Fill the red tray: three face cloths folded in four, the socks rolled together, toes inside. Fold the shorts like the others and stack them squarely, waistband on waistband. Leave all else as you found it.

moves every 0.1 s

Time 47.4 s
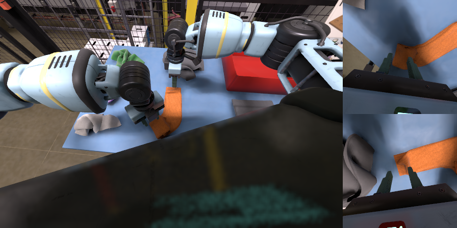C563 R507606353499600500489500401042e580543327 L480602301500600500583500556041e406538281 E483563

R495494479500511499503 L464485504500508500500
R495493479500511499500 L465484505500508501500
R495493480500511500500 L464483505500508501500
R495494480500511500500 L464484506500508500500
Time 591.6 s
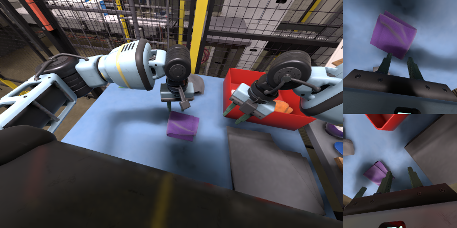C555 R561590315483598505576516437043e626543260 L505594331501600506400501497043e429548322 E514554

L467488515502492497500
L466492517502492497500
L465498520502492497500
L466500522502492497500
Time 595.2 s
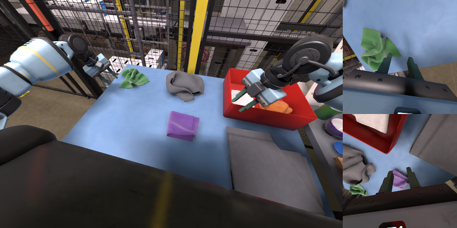C555 R568583327478597513539520410036e627541259 L420601386524595519425531442043e384550302 E514554

R508492513500515503497
R508496515499515504500
R508500516499514504500
R509502516499514504500
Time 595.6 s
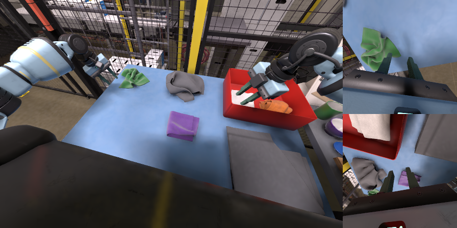C555 R572581333476596517516521403033e626540260 L420601386524595519425531442043e384550302 E514554

R509501516499514504500
R509501516499514504500
R509501516499514504497
R509502516499514505500
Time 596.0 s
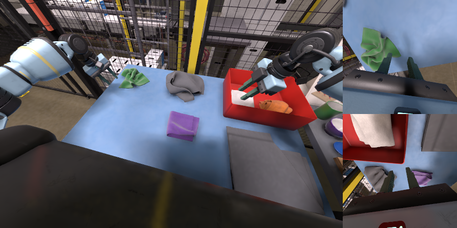C555 R576582340474594520493519402030e625541261 L420601386524595519425531442043e384550302 E514554

R509502516499514505500
R509502516499513504500
R509502516499513504497
R509502516499514504500
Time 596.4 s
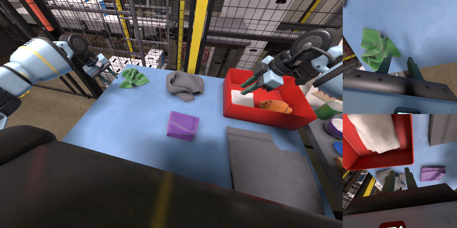C555 R580583347472593524472516405027e624542263 L420601386524595519425531442043e384550302 E514554

R509501516499514504500
R509501516499514504500
R509503516499514504500
R507512518499514504500
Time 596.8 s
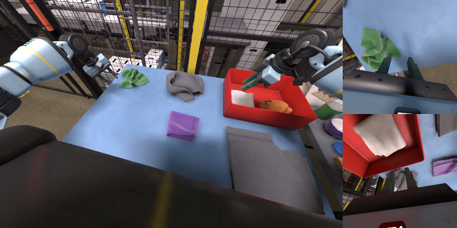C555 R584584354472592528451512414027e622543265 L420601386524595519425531442043e384550302 E514554

R506522520498514505497
R506527520497514505500
R506526520498514505500
R505525520498514505500
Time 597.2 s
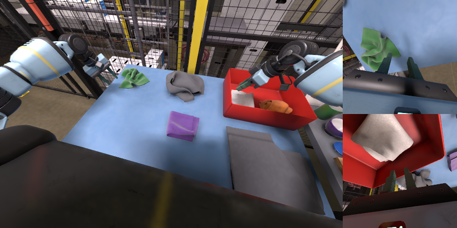C555 R587594363471590531433504426024e616548270 L420601386524595519425531442043e384550302 E514554

R505525518498513504500
R503521512499508502500
R501517506
R500515503
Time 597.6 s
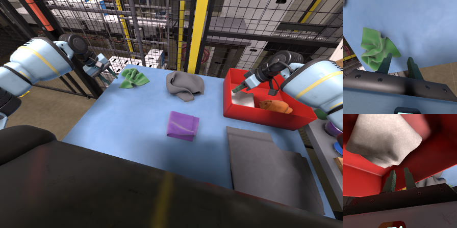C555 R588604369471590533424500435024e611552274 L420601386524595519425531442043e384550302 E514554

R499515502
R499515502
R499514502
R500509501
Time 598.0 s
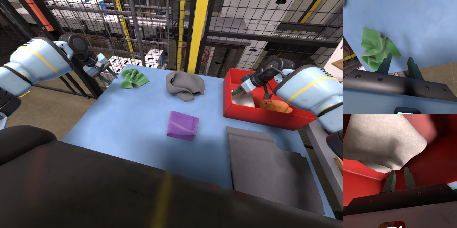C555 R588610369471590533424500434024e608555275 L420601386524595519425531442043e384550302 E514554

hold
hold
R500504500
R501508500
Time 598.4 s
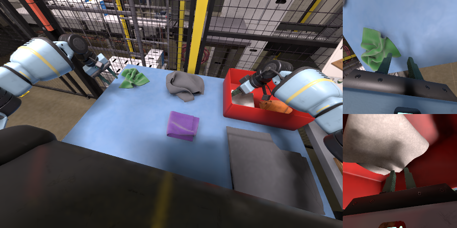C555 R588612370471590533425500434024e608556275 L420601386524595519425531442043e384550302 E514554

R501510500
R501509501
R500507501
R500505500
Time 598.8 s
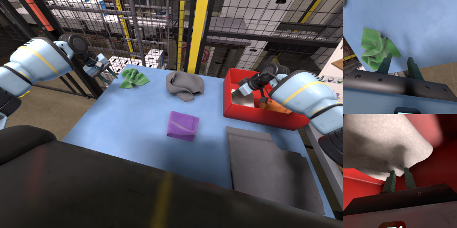C555 R588616370471590533425500434024e607557275 L420601386524595519425531442043e384550302 E514554

R500504500
R500503500
R500502500
hold
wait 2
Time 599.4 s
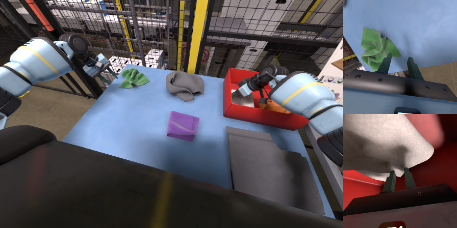C555 R588617370471590533425500434024e607558275 L420601386524595519425531442043e384550302 E514554

R500502500500500500494
R501502500
R501501500500500500497
R501501501
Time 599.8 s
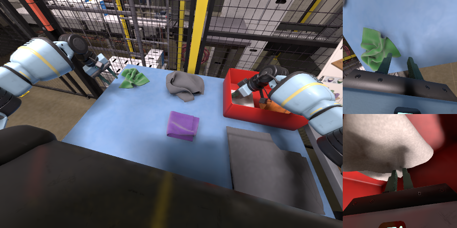C555 R588617370471590533425500434016e607558275 L420601386524595519425531442043e384550302 E514554

R501501501500500500495
R502500501
R502500501500500500497
R501501502
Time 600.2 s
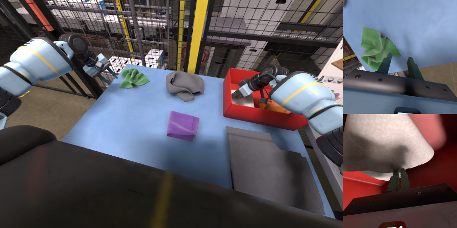C555 R589617370471590533425501434007e606558275 L420601386524595519425531442043e384550302 E514554

R501501502499500500497
hold
R501501501
R502501502
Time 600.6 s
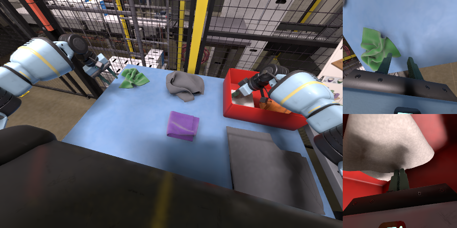C555 R589617371471590533425500434004e605558276 L420601386524595519425531442043e384550302 E514554

hold
hold
hold
hold
R501499502502499499500
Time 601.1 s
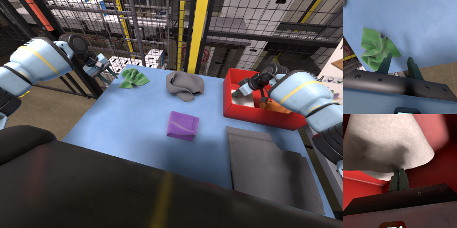C555 R590617371472590533425500434004e604558277 L420601386524595519425531442043e384550302 E514554

R501497503503498498500
R501496503504498498500
R500496503504498498500
R501498504503498498500
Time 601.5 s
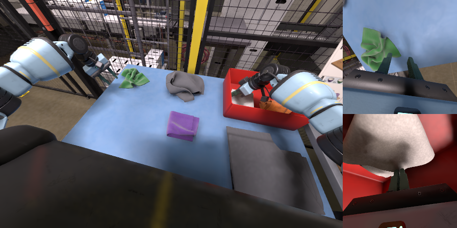C555 R590615372473589537427506432004e606557276 L420601386524595519425531442043e384550302 E514554

R501499505
R501500506502499499500
R500500506502499498500
R501500505502499498500
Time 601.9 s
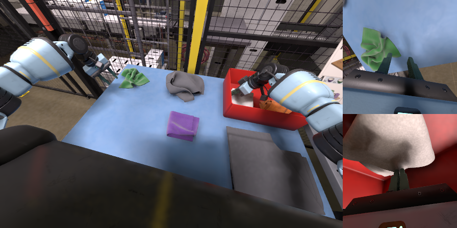C555 R590615375475589539428510431004e604557277 L420601386524595519425531442043e384550302 E514554

R501500505502499499500
hold
hold
hold
hold
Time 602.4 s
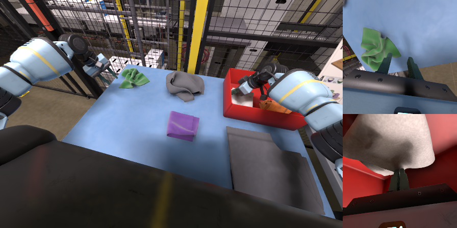C555 R591615376475588540429511431004e603557277 L420601386524595519425531442043e384550302 E514554

R500502500499499501500
R499504499499499502500
R499504498498499502500
R500504497498499502500
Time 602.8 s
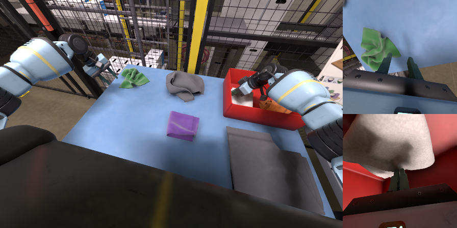C555 R590616375472588537430508429004e602558278 L420601386524595519425531442043e384550302 E514554

R499503496498500502500
R499502495498500502500
R499501494498499501500
R499501493497499501500
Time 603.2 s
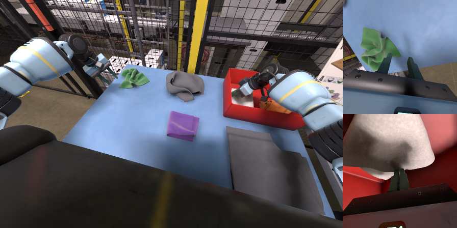C555 R590617373470589535430504429004e603558278 L420601386524595519425531442043e384550302 E514554

R499501493497499502500
R499501495498499502510
R500501497498500501504
R501501500499500500500
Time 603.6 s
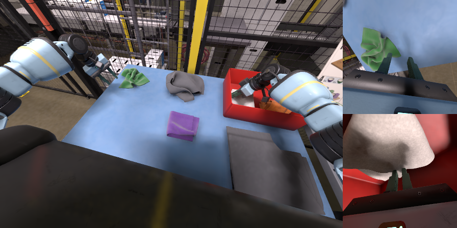C555 R590617371468589532430500428006e603558277 L420601386524595519425531442043e384550302 E514554

R501501502500500500497
R501501502500500500508
R502500502
R502500502500500500506
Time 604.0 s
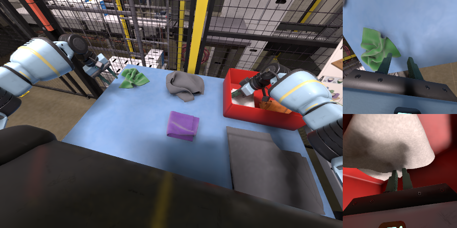C555 R591617372468589532430500428019e602558278 L420601386524595519425531442043e384550302 E514554

R502501502
R502501502500500500505
R502501502
R501501502
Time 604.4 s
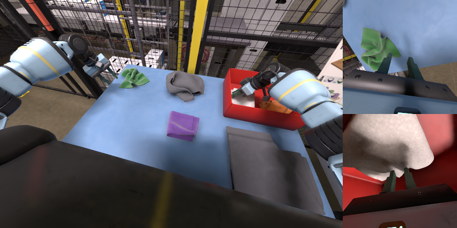C555 R591617373467589532430500428024e601557279 L420601386524595519425531442043e384550302 E514554

hold
hold
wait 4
R501501501500500500495
R502501502500500500490
